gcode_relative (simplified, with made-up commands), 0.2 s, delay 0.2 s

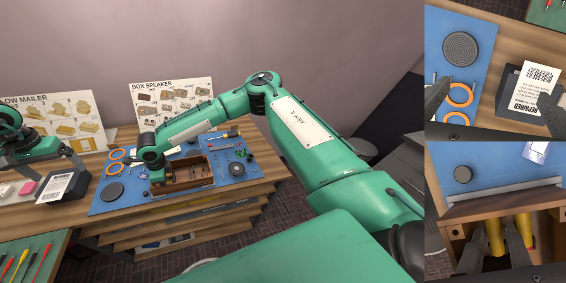R 495 61 39, 1 1 -100, 100 -8 1, 27. L 538 344 181, -1 0 -100, 0 100 0, 110. Base. Camera 134 -24 575, 68 -23 -70, -32 -95 0

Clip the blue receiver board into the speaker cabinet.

T1 G91 G1 X-0.6 Y-6.7 Z30.5
T2 G91 G1 X3.3 Y-20.9 Z-7.8 A0.2 B0.0 C15.4 S44.8
